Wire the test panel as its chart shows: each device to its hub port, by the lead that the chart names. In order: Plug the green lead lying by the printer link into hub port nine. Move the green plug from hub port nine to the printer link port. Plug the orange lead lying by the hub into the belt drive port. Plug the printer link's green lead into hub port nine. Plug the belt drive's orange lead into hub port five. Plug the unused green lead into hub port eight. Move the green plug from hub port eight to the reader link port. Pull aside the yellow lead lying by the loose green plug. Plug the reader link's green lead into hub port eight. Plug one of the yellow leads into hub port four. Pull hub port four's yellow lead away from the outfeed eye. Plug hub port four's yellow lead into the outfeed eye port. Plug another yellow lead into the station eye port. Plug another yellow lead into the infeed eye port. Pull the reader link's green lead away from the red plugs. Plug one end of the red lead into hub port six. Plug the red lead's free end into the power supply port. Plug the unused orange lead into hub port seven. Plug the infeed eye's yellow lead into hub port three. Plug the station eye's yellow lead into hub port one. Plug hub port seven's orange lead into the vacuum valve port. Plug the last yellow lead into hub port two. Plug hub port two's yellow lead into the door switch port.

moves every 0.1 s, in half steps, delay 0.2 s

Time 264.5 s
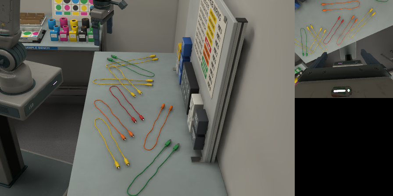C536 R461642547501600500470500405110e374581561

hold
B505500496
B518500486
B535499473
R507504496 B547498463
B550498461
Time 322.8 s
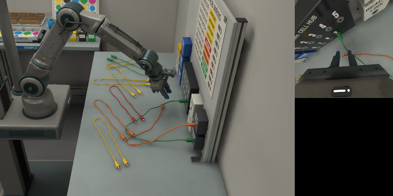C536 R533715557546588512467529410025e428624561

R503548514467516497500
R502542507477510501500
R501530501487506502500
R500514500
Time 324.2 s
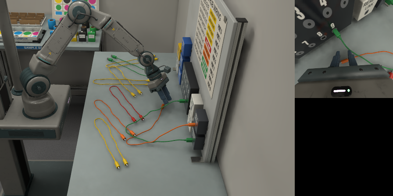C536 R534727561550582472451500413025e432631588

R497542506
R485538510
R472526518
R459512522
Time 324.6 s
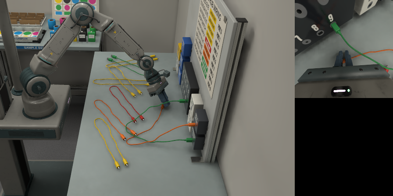C536 R533734562550582472451500413008e434634590

R453506527
R447506530
R447506532
R446504531
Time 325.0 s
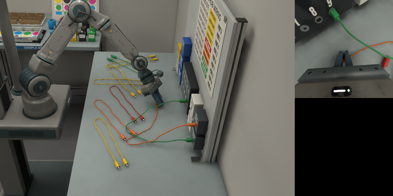C536 R525736567551582472452500412008e430633595

R451494528
R468476516500502500500
R486458506
R500458500
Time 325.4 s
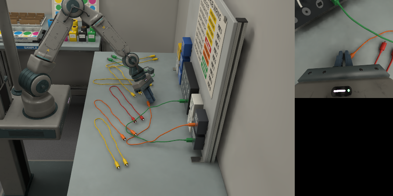C536 R515736573550582472452500412008e422630600

R503468497
R504484498
hold
R500498500
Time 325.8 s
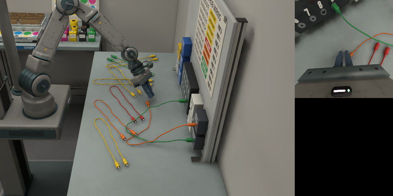C536 R514729573550582472451500413008e417627598

hold
hold
hold
R500502500500492500500
R500502500500484503503
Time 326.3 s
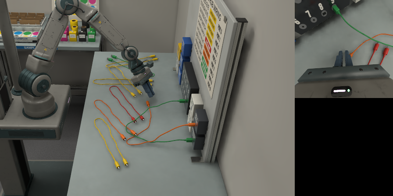C536 R515728573550582472451500413008e416626598

R499500499503470508500
R497498497506458514500
R496494496508450521500e511472387
R496492496508446524505e513484402
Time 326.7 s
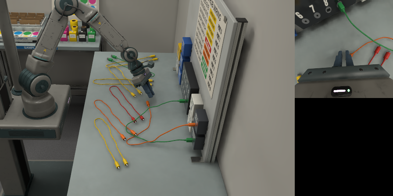C536 R514728573550584480464499407011e417624592

R494492500505442527500
R494492500502438527500
R494492497499434524500
R494494497498430523505
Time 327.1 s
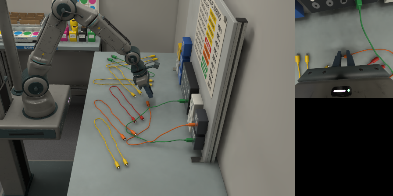C536 R513727572539592500502499400016e420620572

R494492497498430517500
R494492497497430511500
R493492496499428504500
R493492496503428497505
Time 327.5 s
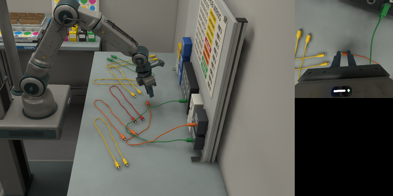C536 R512725572523596513548500413021e424622562

R496492496510430493500
R494494497518432490500
R494496497525434488500
R494496494531436488504
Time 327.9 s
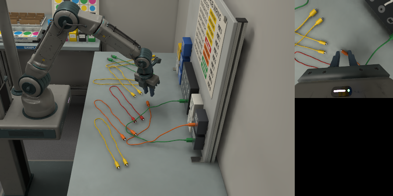C536 R511724571516595525584500446026e426623554

R496500496531438491500
R497506497527442495500
R497512500521450498500
R497518500516458501500
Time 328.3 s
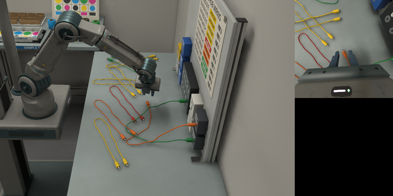C536 R510723570506587548599500488030e430628541

R496522499510470501500
R499520499506480500500
R500512500501490499500
R500506500
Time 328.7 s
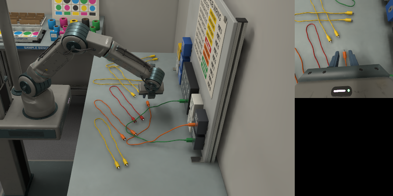C536 R509727570491582556599500515030e438636533

hold
hold
hold
R500512500501498501500e509506505
R500526500501496501500e516514501
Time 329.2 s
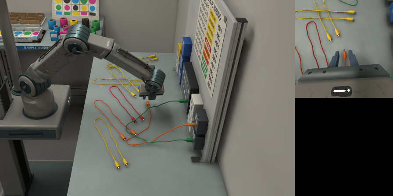C536 R509728570490582556598500518030e439637532

R501534499501496501500
R501534499
R500528497
R500522500500498500500
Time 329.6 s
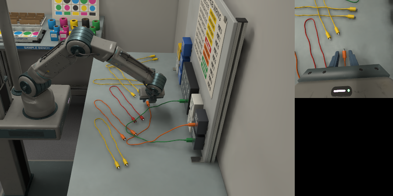C536 R510733570488581557598500520030e441640532

R500512500
R500506500500500500470
hold
hold
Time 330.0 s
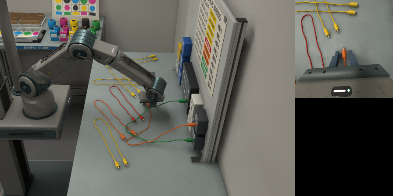C536 R510737570487581557598500521030e443642531

hold
R500498500
R500490500
R500478500500502500500
R500458500500504500500
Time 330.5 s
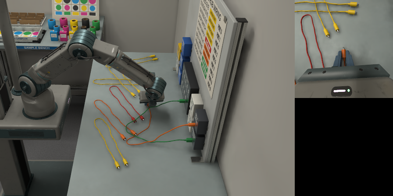C536 R510737570488581557598500521012e443642531

R500438500500508500500
R501412499500512500500
R504396496500520500500
R511388488500534500500
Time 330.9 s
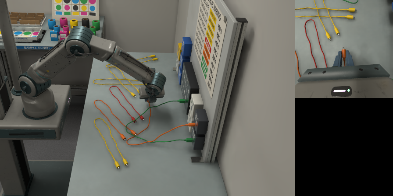C536 R510729570490582557598500518012e440638532

R517392480500548500500
R521414473500560500500
R525442468500566500500
R526468467500568500500
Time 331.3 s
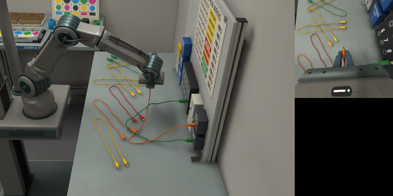C536 R512708567503582558600500495012e428628536

R527482465499568499500
R527494465497568500500
R529504464499568501500
R532510464499568501500
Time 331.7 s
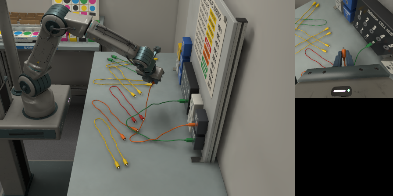C536 R517699561529582550587500450012e418621541

R537512464499568499500
R543514466497568500500
R550518468497566500500
R562522473497560500500
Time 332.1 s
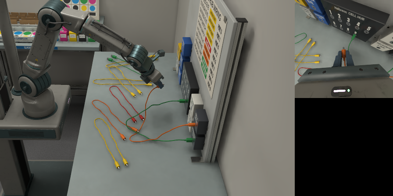C536 R523700553548582531554500416012e415619546

R566526480499550499500
R561526489500534500500
R547522495500518500500
R531514499499508501500
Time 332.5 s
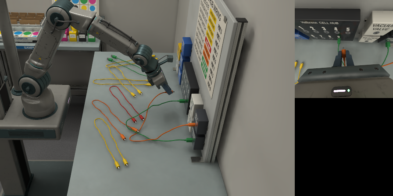C536 R535704548557582508514500401012e422621553

R518508501
R510502501499502499500
R503502500
hold
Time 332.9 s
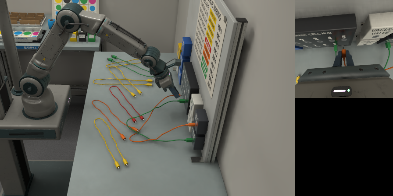C536 R542708547557582503506500400012e429625556

hold
R500500500
hold
hold
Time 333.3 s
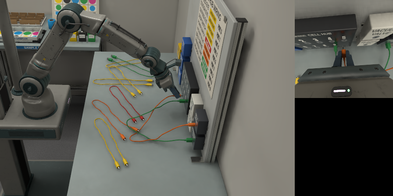C536 R543708547557582502505499400012e429625556

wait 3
R501500499
R508496497501500501500
R515494495501502501500
R518492495
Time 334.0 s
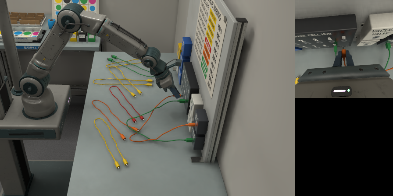C536 R543708547557582503505500400012e430625556

R518494498
R516496498501500499500
R513500498
R510500498
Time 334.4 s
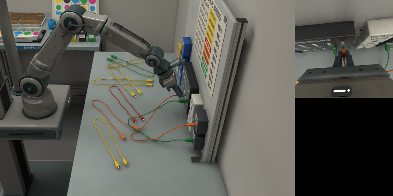C536 R547707547557582503504500400012e432627556

R510500501
R511500503
R514500500
R511500500
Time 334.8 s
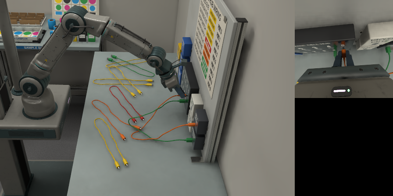C536 R548707547557582503504501400012e434628555

hold
hold
R514502500
R520504500
R523504499
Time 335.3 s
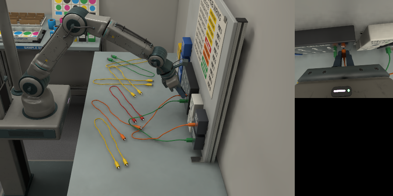C536 R549707547557582503504501400012e435629556

R523504499
hold
R514504500
R506502500
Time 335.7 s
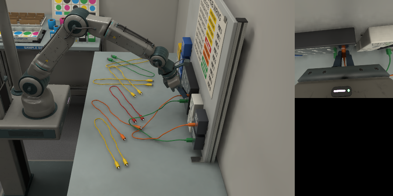C536 R551707547556583503504501400012e436630556

R497500497
R496500499
hold
hold
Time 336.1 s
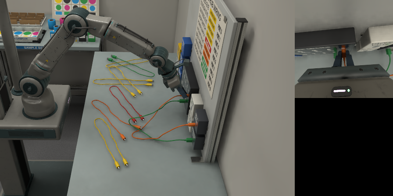C536 R551707547557582503504501400012e435629556

R496500499499500501513
hold
hold
hold
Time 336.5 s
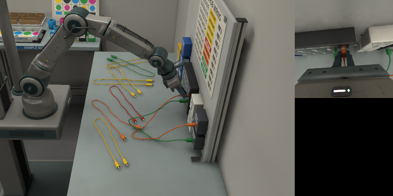C536 R550707547557582503504500400025e435629556

R497496500
R490488499
R475472501
R458456501
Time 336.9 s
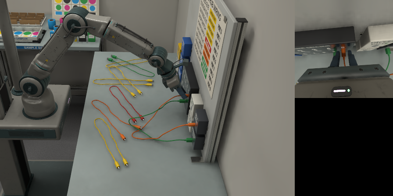C536 R550706547557582503504500400025e435629556

R441448518500490500500
R423454546500476500500
R417472578501460501500
R422492605501448501500
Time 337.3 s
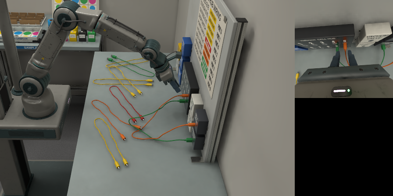C536 R540698549557582505509500400025e426623556

R429508620501440501500
R431514625503438500500
R429514626503438500500
R428516625501438501500
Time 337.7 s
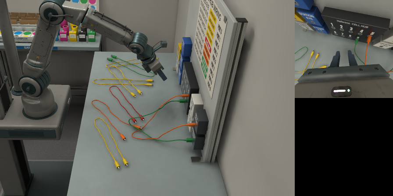C536 R524697570551582525544500410025e413617555

R429514626500438500500
R427514626501438501500
R428514625503438500503
R429516623501438501500
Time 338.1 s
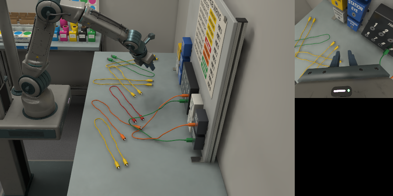C536 R509699595536582544577500436025e409616556

R431514625500438500500
R429512626500438500500
R428514625501438501500
R428514622501438501500e545518529
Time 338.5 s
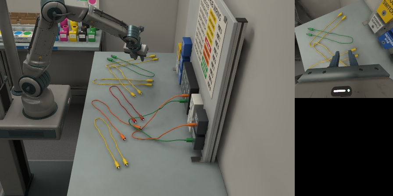C536 R495702620514582555597500475028e412616558

R429514623503440500500
R429514623501440499500
R429514623500440500500
R431514622500440500500
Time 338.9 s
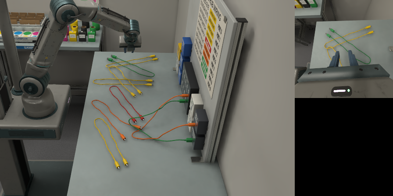C536 R480705646489582557598500518028e421620564

R431520619501440501500
R435532612501440501500
R444548596501444501503
R459564572501452499500
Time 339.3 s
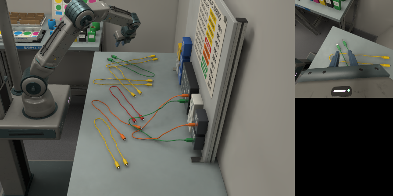C536 R465709670466582547582501558028e433629576

R474568544501464499500
R486560520501474499500
R496546507500484500500
R500530500500492500500
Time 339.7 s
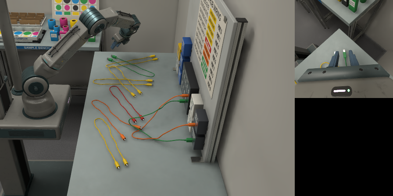C536 R458721683454582534560500580031e444642590

R501516499
hold
R500502500
hold
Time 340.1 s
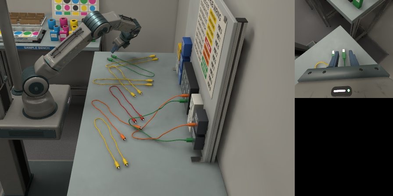C536 R458727684452582532555500584031e447647593

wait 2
R500512497500500500497
R500526494500500497500
R500538494
R500536497
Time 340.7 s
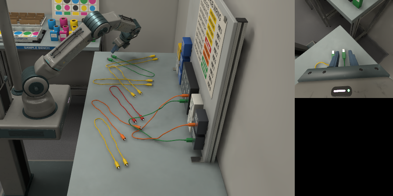C536 R458728684452582532555500583028e447648593

R500530497499500499500
R501522499
R500512500
R500508500
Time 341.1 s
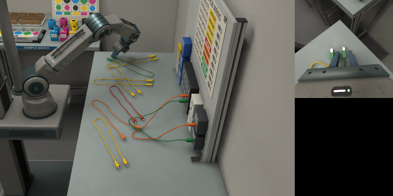C536 R458735683453583531555500584028e449650594

R500502500
hold
R500498500500500500472
hold
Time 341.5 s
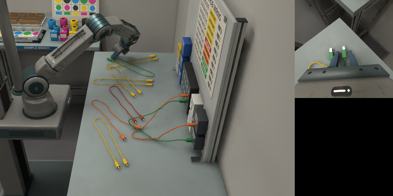C536 R458737683453583531555500584028e449651594

hold
hold
hold
hold
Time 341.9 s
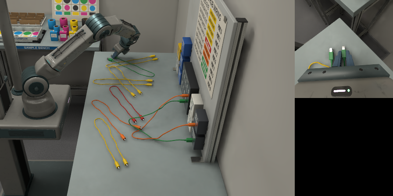C536 R458737683453583531555500584013e449651594

R500490500500502500500
R500478500
R500456500500506500500
R501436499500510500500
R503410494500514497500
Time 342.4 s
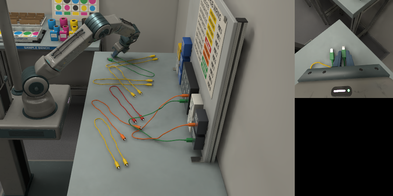C536 R458734683454583531556500583013e448649594

R507394487500520494500e447434472
R515386473498530487500
R524390457497538480500
R535408437494546469500
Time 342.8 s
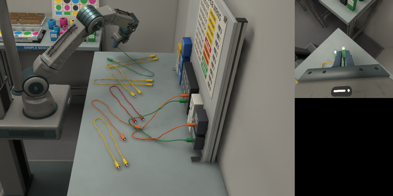C536 R459716681460584537566498575013e441640589

R544432425489552465500
R548458418484556462500
R550476415479556461500
R550492415476556461500
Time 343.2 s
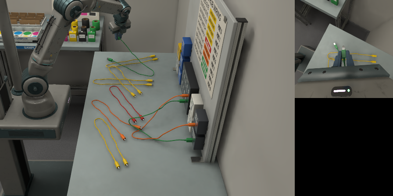C536 R466699668492591541585485550013e421622579

R550500413474556464500
R553508412474558467500
R554510411475558468500
R556512407477560469500
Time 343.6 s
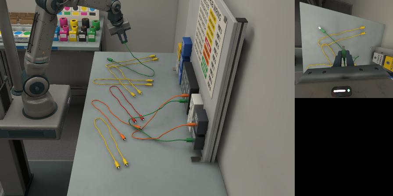C536 R476697651529593521593467518013e405615576

R559512401479562469500
R561514395482562469500
R565514391485562466500
R568514385488558464500
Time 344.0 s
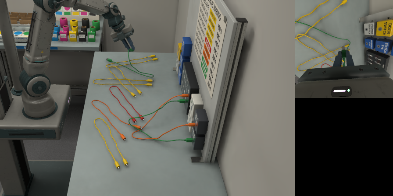C536 R488699632551586492584449485013e402615578

R571514382489554462500
R571514380491548458500
R571514380491540458500
R571514380488532455500
